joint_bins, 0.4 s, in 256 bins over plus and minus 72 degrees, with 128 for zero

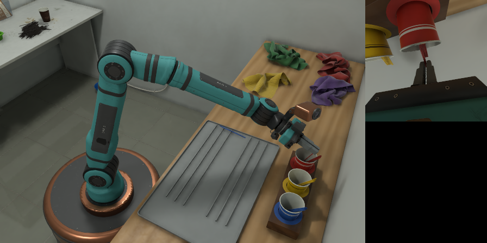R joints -48 11 104 -94 29 106, 709 567 146, 90 28 -34, -30 95 0, 5. Camera 1030 -277 977, -59 46 -67, 61 79 0

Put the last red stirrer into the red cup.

128 128 128 127 128 129 16
